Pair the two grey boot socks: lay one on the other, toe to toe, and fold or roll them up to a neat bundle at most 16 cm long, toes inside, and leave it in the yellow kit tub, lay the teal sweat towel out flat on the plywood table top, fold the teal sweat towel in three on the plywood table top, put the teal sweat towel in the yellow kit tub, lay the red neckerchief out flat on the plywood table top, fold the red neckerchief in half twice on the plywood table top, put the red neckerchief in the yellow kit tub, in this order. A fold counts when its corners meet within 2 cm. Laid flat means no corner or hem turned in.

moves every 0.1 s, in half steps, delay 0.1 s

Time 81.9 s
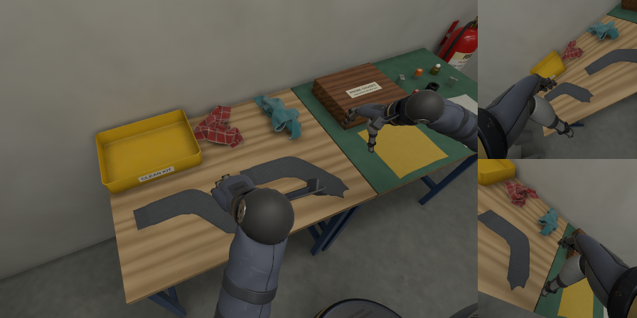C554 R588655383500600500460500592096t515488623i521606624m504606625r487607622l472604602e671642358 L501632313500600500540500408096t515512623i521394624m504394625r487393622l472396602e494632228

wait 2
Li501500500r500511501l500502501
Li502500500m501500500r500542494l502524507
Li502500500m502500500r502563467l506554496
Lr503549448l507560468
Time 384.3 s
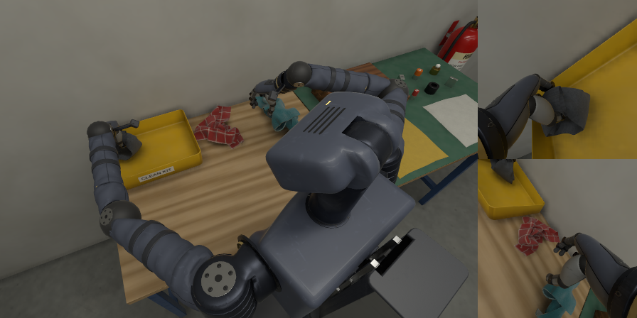C554 R520674433498600503423497564051t515514625i523579626m506580625r490540566l479539560e619645416 L384704419497600509539510409021t515475624i523439625m506439625r491460565l478461559e427659319

L500544500
L500530500
L500520500
L500508500
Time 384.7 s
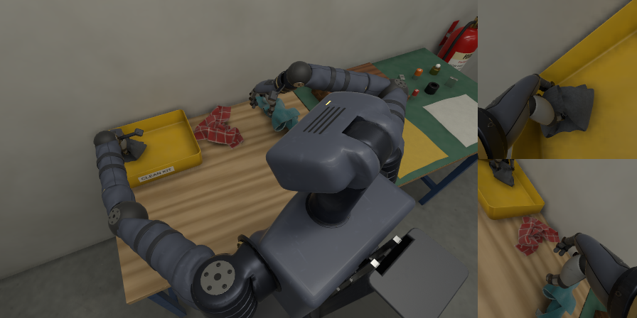C554 R520674433498600503423497564051t515514625i523579626m506580625r490540566l479539560e619645416 L384713419496599510539510409021t515475624i523439625m506439625r491460565l478460559e429662320

hold
hold
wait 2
L500500500t499504500i501494501m500494500
Lt499513500i501482501m500482501r499500501l501500501
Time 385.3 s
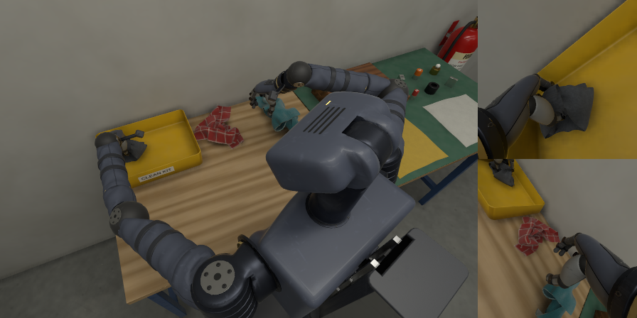C554 R520674433498600502423497564051t515514625i523579626m506580625r490540566l479539560e619645416 L384714419496599510539510409021t515475624i523439625m506439625r491460565l478460559e429662320

Lt500518500i500480501m500476500
Lt500516500i500480500m500481500r500500501
Lt500513499m500489499
Lt500509499i500494499
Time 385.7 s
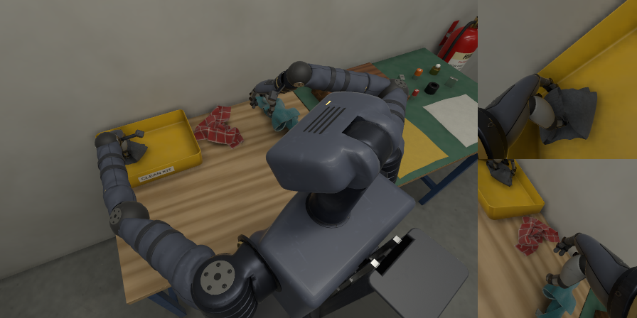C554 R520674433498600502423497564051t515514625i523579626m506580625r490540566l479539560e619645416 L384713419496599510539510409063t515493624i524415626m506414626r490460566l479461559e429662321

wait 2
Lt500501500
hold
Lt501499501
Lt501498501
R502500500t500504499i500497499m500497500 L500498500
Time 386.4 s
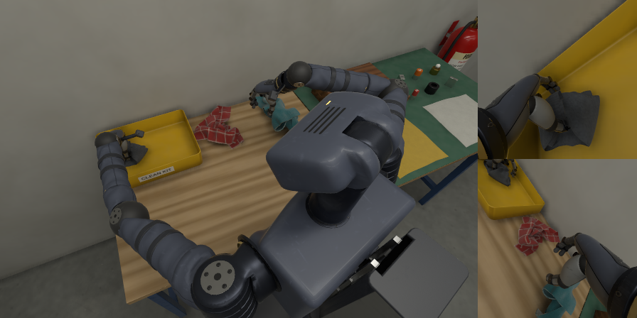C554 R520674433498600503423497564051t515514625i523579626m506580625r490540566l479539560e619645416 L384713419496599509539510409071t515498624i524412625m506412625r490460566l479461559e429662321

R508502502501498502500t500505499m500498500 L500486500t500498500
R517504506503498505500t500503500i500498500m500497500 L500466500t500498500
R534508511504496507500t500504500i500498500m500499500r500500499l500500499 L500436500t500498500e482470489
R546512514506494510500t500499500i500501500m500501500r501500500l501500500 L502412499
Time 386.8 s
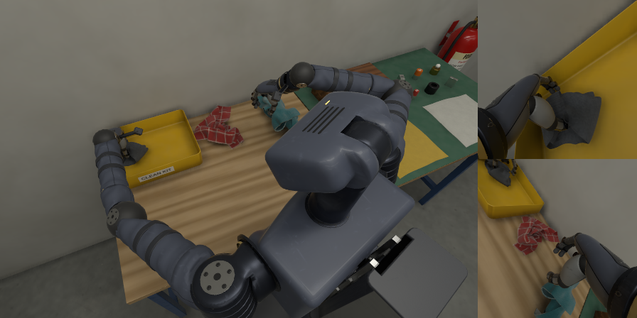C554 R524675434495600504422493562043t516518624i523576625m506576625r490540566l479539560e625644413 L384707419496599510539510409069t515496624i524412625m506412625r490460566l479461559e427659319

R554514516507494512500i501500500m501500500r501500500 L503398497
R555516518509494513500r500500501 L506400491
R553516518507492512500m500499500r499500500 L519416476
R549516517507492512500 L533434459
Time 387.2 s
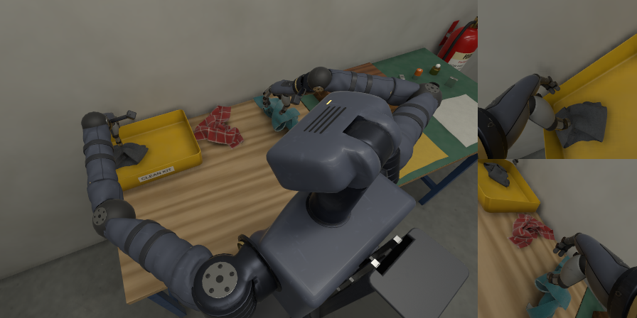C554 R535678438485598509420483558044t515517624i524576625m507577625r490540566l479539560e640638401 L386686417496599510539511409068t515495625i524412625m506411625r490460566l479461559e422651315

R546516516507494512500i499500500 L549452438
R544516515506496510500 L560464425e462502414
R544516515506494510500 L566472418e467498411
R544516513506494510500 L568474418
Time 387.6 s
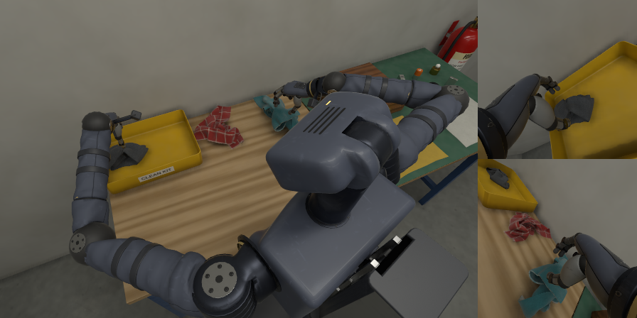C554 R544681442477596513419474553044t515517624i523576625m506576625r490540566l479539560e648632392 L398677402495599510540511409068t515495625i524412625m506411625r490460566l479461559e414652297

R544516513506494510500 L568474420
R542518515506494510500 L568472420
R544518515508494510500 L569474425498502500500
R547518516508494510500 L573478434496506499500t500496500i500505500m500504500
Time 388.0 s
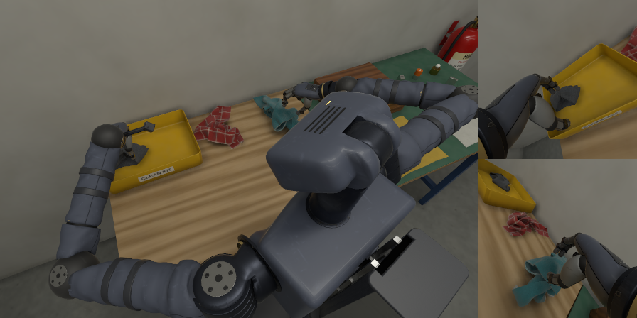C554 R553685445469594517419465548044t515517624i523576625m506576625r490540566l479539560e651627385 L413671385495599510539512409068t515495625i524412625m506411625r490460566l479461559e411651282

R547520518508496510500e518524471 L573486455495512497500m500505500
R545520518508494510500e520546470 L574492476495516497500t500496500i500505500m500505500
R545522518508492510500e520554470 L577494489495520497500t499496500i500505500m500505500
R549526517507492512500 L585496497493526496500t499496500m500505500
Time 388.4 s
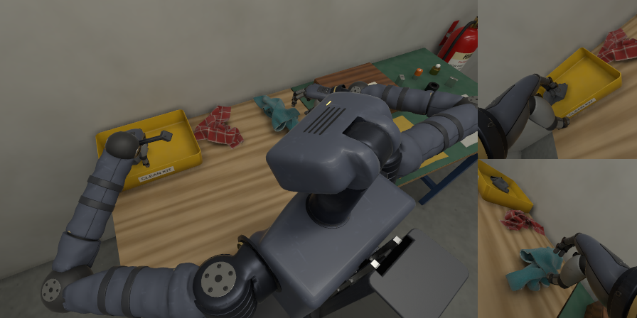C554 R563689449461590520421456543044t515517624i523576625m506576625r490540566l479539560e656634378 L429669378497600508529508405057t515490625i524418625m506417625r490460566l479461559e411650280

R547526516507492512500 L584500501492526498500t500496500m500503500e502494532
R538520512506494510500 L565500502494520499500t500499500m500501500
R523514508504496507500 L541500502496514499500t500494500i500504500m500503500r500500499l500500499
L516500500t500499500i500501500m500501500r500499500l500501500
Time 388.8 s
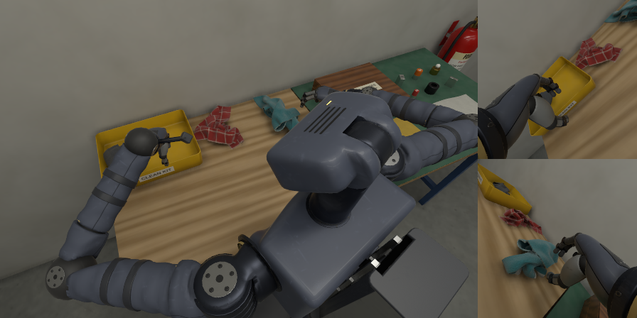C554 R570693452453586522423449537044t515517624i523576625m506576625r490540566l479539560e657644374 L443669379499600504515504401050t515486625i524421625m506421625r490460566l479461559e411649285

Lt500499500i500499500
Lt500501500i500498500m500499500r500500501l500500501
Lm500499500
L495500503t500507500i500494500m500493500
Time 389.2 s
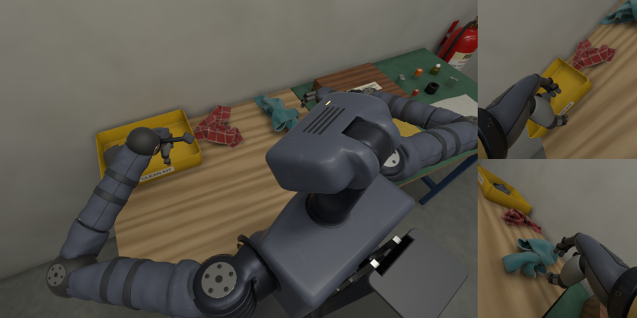C554 R570693452453586522423448537044t515517624i523576625m506576625r490540566l479539560e657644374 L443669379499600504514504401049t515485625i524421625m506421625r490460566l479461560e411649286

L483504508500496500500t500513500i500487500m500486500
R500500500 L467508516501494502500m500488500
L444512527501490502500
L427516535503488505500
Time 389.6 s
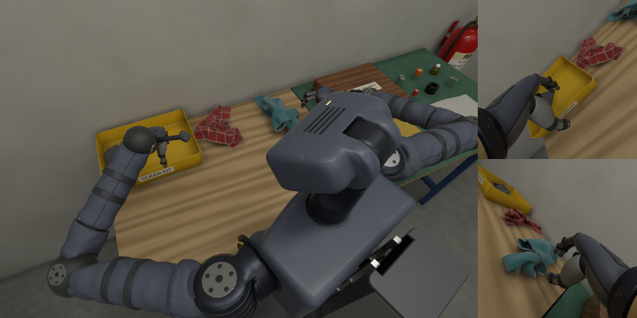C554 R570693452453586522423448537044t515517624i523576625m506576625r490540566l479539560e657644374 L436670382498600504518504402074t515498625i524408625m506408625r490460566l479461560e412650286

L418520539503486505500
L418522539503484505500
L416524538502484507500
L415526540504484507500
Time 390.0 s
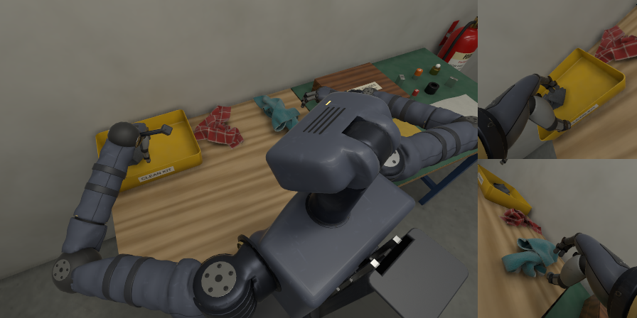C554 R570694452453586522423448537044t515517624i523576625m506576625r490540566l479539560e657644374 L418675390494600505529507404076t515498625i524408625m506408625r490460566l479461560e412652289

L415526540504486507500e505500522
Re500504498 L415528540504486507500
L417528541504484507500
L420532539502484507500
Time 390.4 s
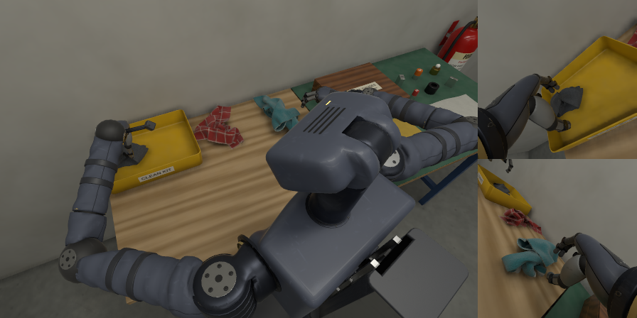C554 R570693452453586522423448537044t515517624i523576625m506576625r490540566l479539560e657644373 L400681399489599506539510408076t515498625i524408625m506408625r490460566l479461560e414653295

L425532537503486505500
L434530533505488505500
L451524523503490505500
L470514513501494504500
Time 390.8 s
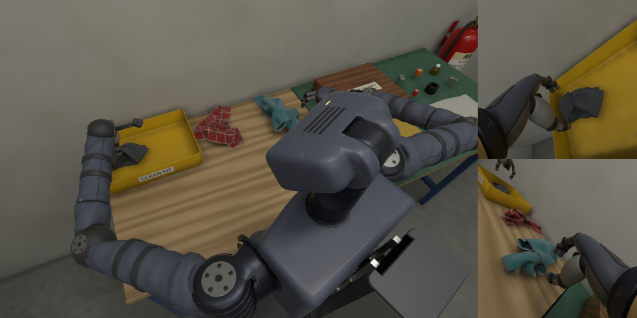C554 R570694452453586522423448537044t515517624i523576625m506576625r490540566l479539560e657644373 L386687406486599506546513412076t515498625i524408625m506408625r490460566l479461560e417654302

L488504507
hold
L500500500502500500500
L500500500
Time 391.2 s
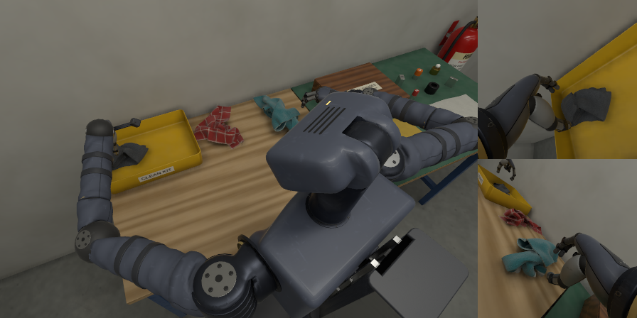C554 R570694452453586522423448537044t515517624i523576625m506576625r490540566l479539560e657644373 L384688406484599507547514413076t515498625i524408625m506408625r490460566l479461560e417654303

hold
L500502502498498500500t500499500i500501500m500501500
L494510507496496499500t500494500i500504500m500503500r500500498l500500498
L488520514492494498500t500499500i500501500m500501500r500500499l500500499
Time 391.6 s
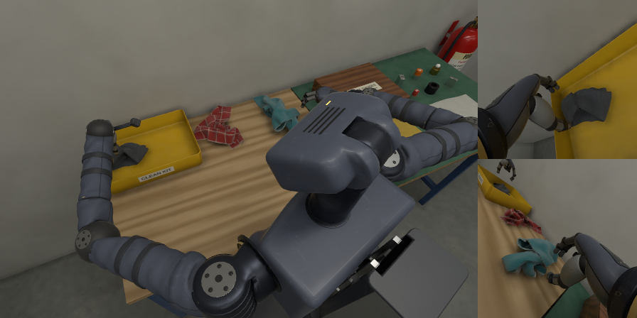C554 R570693452453586522423448537044t515517624i523576625m506576625r490540566l479539560e657644373 L384689407485599506548512413073t515497625i524409625m506409625r490460566l479461560e418654305

L480534522486492497500t500501500
L477542527484490496500r500500501l500500501
L480546524486492497500
L485546517490494498500
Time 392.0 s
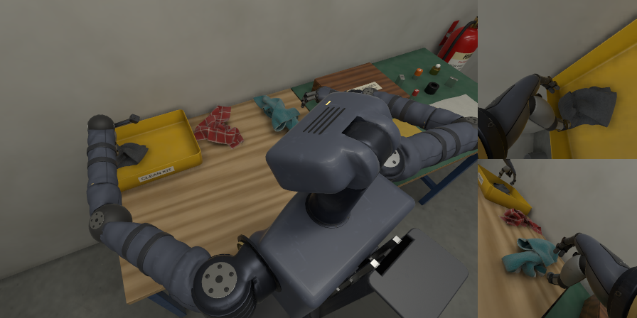C554 R570694452453586522423448537044t515517624i523576625m506576625r490540566l479539560e657644373 L379697412488599495554502416073t515497625i524409625m506409625r490460566l478461560e424653318

L492548508
L495542503
L496534501
L500520502
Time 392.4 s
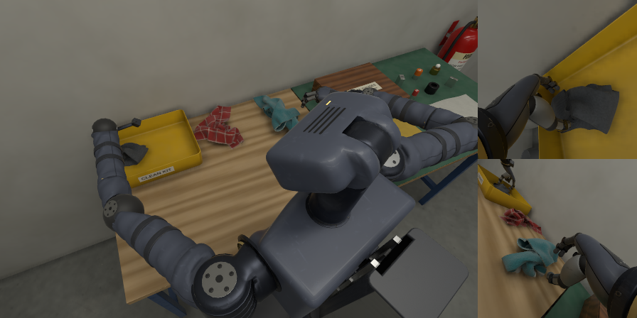C554 R570693452453586522423448537044t515517624i523576625m506576625r490540566l479539560e657644373 L378706413489599493555500416073t515497625i524409625m506409625r490460566l478461560e428655322

L500508502
L500502500
hold
hold
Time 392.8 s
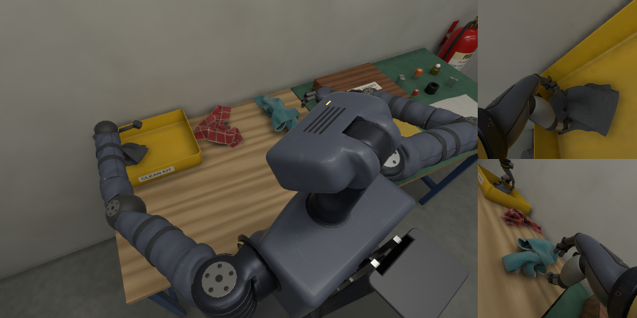C554 R570694452453586522423448537044t515517624i523576625m506576625r490540566l479539560e657644373 L378707413488599493555500416073t515497625i524409625m506409625r490460566l478461560e428656322

Lt500499500i500503500m500503500
Lt500496500i500505500m500505500
Li500505500m500505500
Lt500496500i500505500m500505500
Lt500496500i500505500m500505500
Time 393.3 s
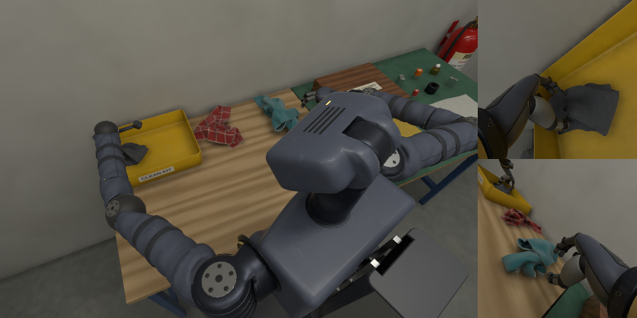C554 R570694452453586522423448537044t515517624i523576625m506576625r490540566l479539560e657644373 L378707413488599493555500416065t515494625i524414625m506414625r490460566l478461560e428656322

Li500505500m500505500
Lt500496500i500505500m500505500
Lt500496500i500505500m500505500
Lt500496500i500505500m500505500
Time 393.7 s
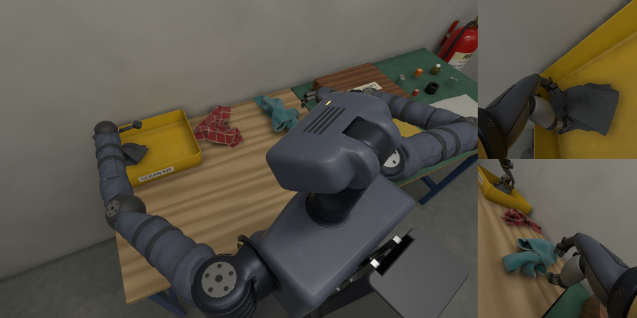C554 R570694452453586522423448537044t515517624i523576625m506576625r490540566l479539560e657644373 L378707413488599493555500416054t515490625i524421625m506420625r490460566l478461560e428656322

Lt500496500i500505500m500505500
Lt500496500i500505500m500505500
Lt500496500i500505500m500505500
Lt500495500i500505500m500505500
